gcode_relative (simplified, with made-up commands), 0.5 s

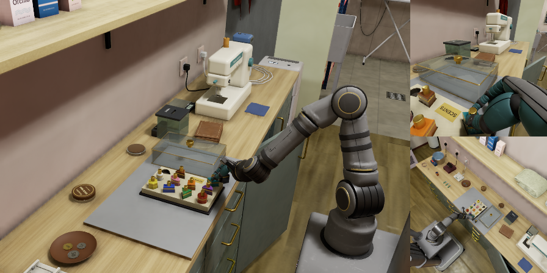R 500 -72 72, 69 8 -72, 15 -99 3, 2, tips 13 29 105, 13 50 105, 5 37 55. Base. Camera 159 1012 845, 29 -83 -48, -93 -36 6

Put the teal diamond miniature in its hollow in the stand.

G91 G1 X-4.1 Y-6.5 Z8.9 A-0.1 B-0.2 C4.2 S7.2
M100 (thumb) -0.8 -11.0 2.3
M100 (index) -1.0 11.5 2.1
